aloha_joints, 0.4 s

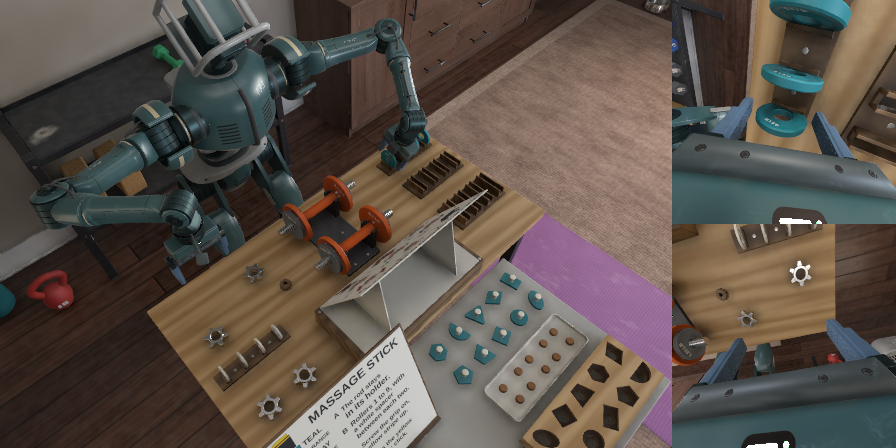R joints 122 70 -107 112 -75 99 -139, 389 -335 248, -2 0 -100, 0 -100 0, 110. L joints 102 75 -123 107 97 -85 120, 322 391 49, -34 -1 -94, 94 -1 -34, 82. Torso joints 351. Base. Camera 1085 -508 1216, -46 39 -79, 67 74 -3
[1.781, 1.306, -2.153, 1.873, 1.698, -1.492, 2.086, 0.74, 2.138, 1.226, -1.875, 1.953, -1.304, 1.731, -2.425, 1.00, 0.351, 0.000, 0.000, 0.000]

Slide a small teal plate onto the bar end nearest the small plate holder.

[1.754, 1.312, -2.162, 1.885, 1.671, -1.458, 2.097, 0.74, 2.138, 1.226, -1.875, 1.953, -1.304, 1.731, -2.425, 1.00, 0.351, 0.000, 0.000, 0.000]
